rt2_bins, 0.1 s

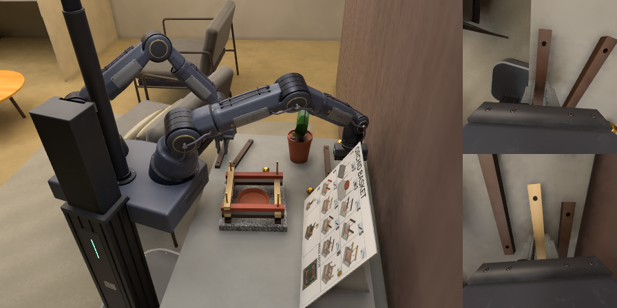R 412 -658 15, 0 0 -100, 29 -96 0, 19. L 390 -159 15, 0 0 -100, 21 -98 0, 19. Base. Camera -750 -750 937, 73 35 -59, 39 -92 -6

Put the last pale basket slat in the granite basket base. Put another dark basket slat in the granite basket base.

0 128 128 130 128 128 128 255 128 128 130 128 128 128 255 128 128 128
